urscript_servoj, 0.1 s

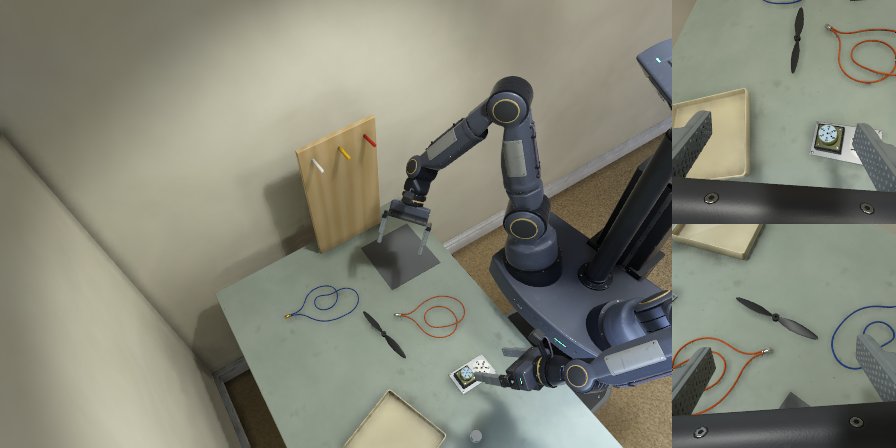R joints 59 2 0 124 53 49 44, 344 -396 256, 66 33 -68, 53 -84 10, 110. L joints -10 21 1 128 72 22 27, 405 11 257, 29 -70 -65, -93 -6 -36, 110. Torso joints 568. Base. Camera 871 204 1425, -29 -53 -79, -79 60 -11
servoj([1.0232, 0.0334, -0.0080, 2.1579, 0.9265, 0.8534, 0.7719]) # right
rq_move(0) # right
servoj([-0.1761, 0.3701, 0.0170, 2.2300, 1.2489, 0.3926, 0.4672]) # left
rq_move(0) # left
set_torso([0.568])
set_base([0.000, 0.000, 0.0000])

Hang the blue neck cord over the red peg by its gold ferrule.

servoj([1.0162, 0.0391, -0.0026, 2.1578, 0.9439, 0.8277, 0.7742]) # right
set_base([0.000, 0.000, -0.0001])
